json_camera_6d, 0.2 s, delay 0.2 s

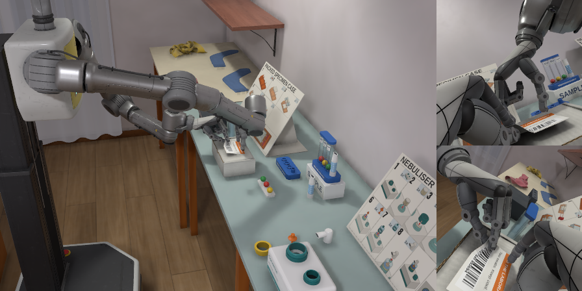R 87 -11 1834, -6 87 49, -17 -49 85, 33, tips 13 17 134, 16 85 135, 7 47 80, -11 43 71. L 31 -23 1860, 66 73 18, -75 65 16, 0, tips 18 -44 133, 18 -55 135, 7 -48 68, -11 -47 60. Base. Camera 965, 0 -88 -48
{"right": {"position": [0.087, -0.011, 1.834], "rotation": [-0.984, 0.034, -0.174, -0.168, -0.491, 0.855], "gripper": 0.033, "thumb": [0.013, 0.017, 0.134], "index": [0.016, 0.085, 0.135], "middle": [0.007, 0.047, 0.080], "ring": [-0.011, 0.043, 0.071]}, "left": {"position": [0.031, -0.023, 1.860], "rotation": [0.002, 0.236, -0.972, -0.748, 0.646, 0.155], "gripper": 0.000, "thumb": [0.018, -0.044, 0.133], "index": [0.018, -0.055, 0.135], "middle": [0.007, -0.048, 0.068], "ring": [-0.011, -0.047, 0.060]}, "base": [0.000, 0.000, 0.000]}

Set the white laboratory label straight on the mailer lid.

{"right": {"position": [0.085, 0.001, 1.841], "rotation": [-0.984, 0.036, -0.173, -0.168, -0.492, 0.855], "gripper": 0.032, "thumb": [0.013, 0.017, 0.134], "index": [0.016, 0.085, 0.135], "middle": [0.006, 0.047, 0.079], "ring": [-0.011, 0.043, 0.071]}, "left": {"position": [0.031, -0.023, 1.860], "rotation": [0.001, 0.236, -0.972, -0.748, 0.646, 0.156], "gripper": 0.000, "thumb": [0.018, -0.064, 0.126], "index": [0.022, -0.035, 0.126], "middle": [0.007, -0.048, 0.068], "ring": [-0.011, -0.047, 0.060]}, "base": [0.000, 0.000, 0.000]}
